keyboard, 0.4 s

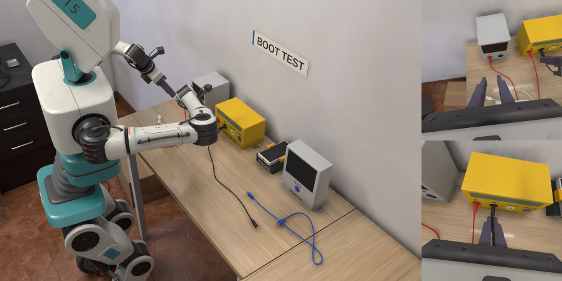R 16 1065 1360, 42 86 28, 56 0 -83, 5. L -176 973 1509, 44 85 29, 56 0 -83, 30. Base. Camera 1109, 0 63 77, 100 0 0

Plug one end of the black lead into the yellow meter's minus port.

R> d12 r1 w7 x5
